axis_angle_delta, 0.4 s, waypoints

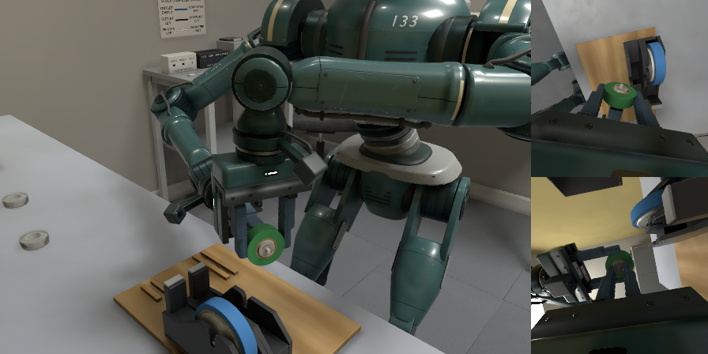R 511 36 157, 50 87 1, 0 1 -100, 16. L 526 61 161, -1 -1 -100, 86 -50 0, 49. Base. Camera 902 349 466, -73 -55 -41, -60 80 0

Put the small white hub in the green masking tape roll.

right position: -3.3 -5.8 -0.1; gripper: 5.4
left position: 0.7 -0.2 -0.1; rotation: 0.01 -0.03 -1.00 15.6; gripper: 3.9
base: 0.0 0.0 0.0
